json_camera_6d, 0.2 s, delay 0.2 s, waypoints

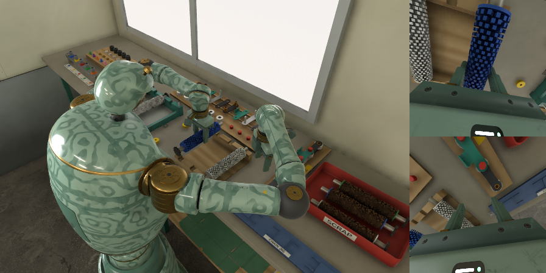R 210 92 1042, 1 74 67, 27 64 -72, 60. L -16 2 1210, 1 76 65, -69 -46 55, 47. Base. Camera 888, -2 -75 -66
{"right": {"position": [0.210, 0.092, 1.042], "rotation": [0.962, -0.188, 0.199, 0.274, 0.642, -0.716], "gripper": 0.060}, "left": {"position": [-0.016, 0.002, 1.210], "rotation": [-0.720, 0.460, -0.520, -0.694, -0.461, 0.553], "gripper": 0.047}, "base": [0.000, 0.000, 0.000]}

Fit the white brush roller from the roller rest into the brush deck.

{"right": {"position": [0.124, 0.058, 1.086], "rotation": [0.817, -0.384, 0.430, 0.576, 0.535, -0.618], "gripper": 0.060}, "left": {"position": [-0.058, -0.059, 1.217], "rotation": [-0.410, 0.598, -0.689, -0.912, -0.259, 0.318], "gripper": 0.030}, "base": [0.000, 0.000, 0.000]}
